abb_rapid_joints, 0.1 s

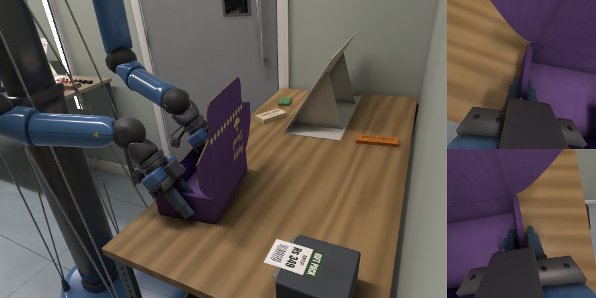R joints -20 -12 95 -17 -50 24, 466 -128 38, 59 -2 -81, 4 -100 5, 27. L joints -26 -11 93 -20 -51 36, 456 102 30, 58 2 -81, 4 -100 0, 13. Torso joints 812. Base. Camera 828 -641 513, -40 79 -47, 91 40 -10
T_ROB_R: MoveAbsJ [-19.9,-12.0,94.9,-16.8,-50.0,23.9], vmax, fine, tool0;
T_ROB_R: g_MoveTo 26.7;
T_ROB_L: MoveAbsJ [-25.6,-11.3,93.1,-20.2,-51.5,36.4], vmax, fine, tool0;
T_ROB_L: g_MoveTo 13.2;
Set_torso [812.4];
Set_base [0.0,0.0,0.0];

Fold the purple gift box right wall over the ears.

T_ROB_R: MoveAbsJ [-19.1,-12.0,94.7,-15.9,-49.5,23.5], vmax, fine, tool0;
T_ROB_R: g_MoveTo 13.5;
T_ROB_L: MoveAbsJ [-25.9,-11.4,92.8,-21.4,-50.8,37.6], vmax, fine, tool0;
T_ROB_L: g_MoveTo 3.8;
Set_base [0.0,0.1,0.0];
